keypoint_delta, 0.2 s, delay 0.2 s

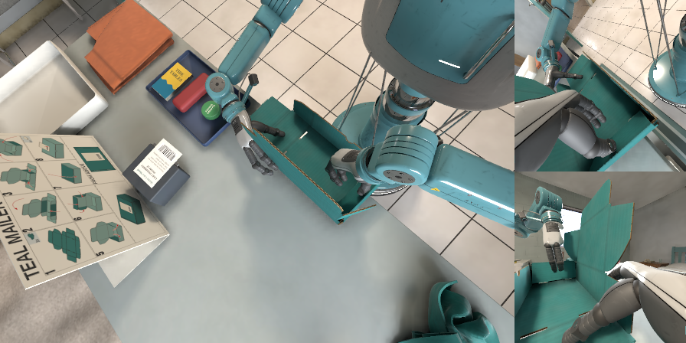R -51 636 251, 71 61 -35, -12 -38 -92, 96, tips 31 -14 122, 21 98 126, 4 106 125. L 122 592 148, 13 94 -33, 67 -32 -66, 34, tips 15 -21 125, 21 -69 125, 4 -69 125. Base. Camera 1463, -15 94 30, 99 15 0

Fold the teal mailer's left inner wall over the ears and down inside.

R504511507493504485497494499t473498497i501499500m500500500 L528480472484509508476501517t499499500i500500500m500500500 B500500500
